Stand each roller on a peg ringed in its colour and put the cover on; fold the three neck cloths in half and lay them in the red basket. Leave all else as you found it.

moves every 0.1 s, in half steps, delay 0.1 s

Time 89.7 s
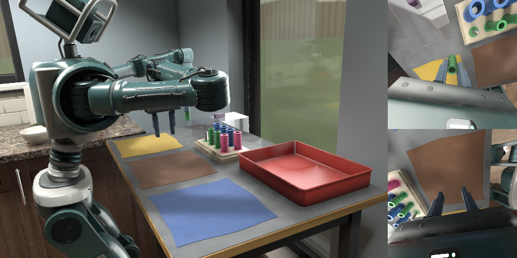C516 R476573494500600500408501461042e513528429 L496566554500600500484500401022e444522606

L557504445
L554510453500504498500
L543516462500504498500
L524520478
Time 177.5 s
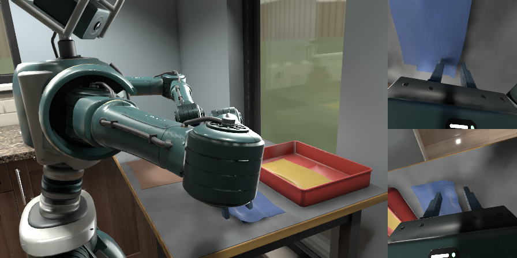C516 R524597409510599504409511459052e512534332 L503601450508600504409509460035e485535521

L502482500497500506500
L498488498493500515500
L500494500495500512500
hold
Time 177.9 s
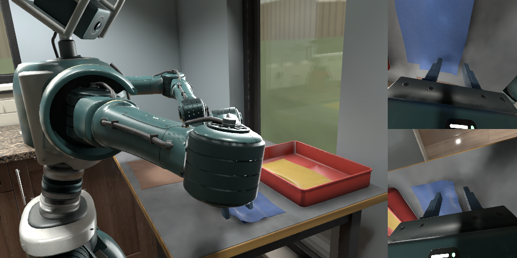C516 R524597409510599504409511459052e512534332 L504598451504600502409504459053e484534522

L500504500
L500508500
L500512500
L500514500
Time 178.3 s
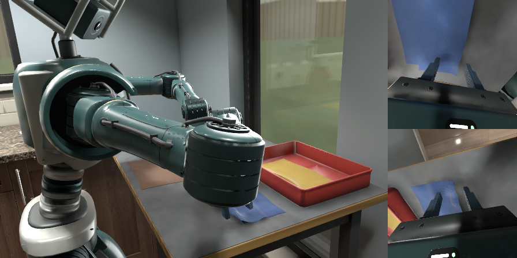C516 R524597409510599504409511459052e512534332 L504599451501600501409502459058e484535522

L500514500
L500512500
L500508500
L500506500
